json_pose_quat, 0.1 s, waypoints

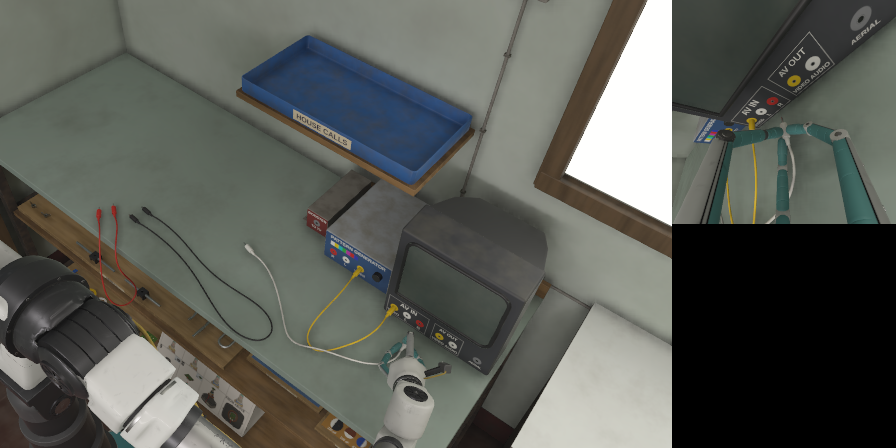R 591 -461 28, 74 37 -56, -51 -25 -83, 8, tips 0 -8 198, 11 4 199, -11 4 199. Base. Camera -183 -690 1283, 58 34 -74, 57 -81 8
{"arm": {"position": [0.591, -0.461, 0.028], "rotation": [0.398, -0.752, 0.465, -0.244], "gripper": 0.008, "thumb": [0.000, -0.008, 0.198], "index": [0.011, 0.004, 0.199], "middle": [-0.011, 0.004, 0.199]}, "base": [0.000, 0.000, 0.000]}

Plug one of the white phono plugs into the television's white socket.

{"arm": {"position": [0.594, -0.459, 0.016], "rotation": [0.400, -0.752, 0.464, -0.245], "gripper": 0.000, "thumb": [0.000, -0.006, 0.197], "index": [0.002, 0.002, 0.196], "middle": [-0.002, 0.002, 0.196]}}
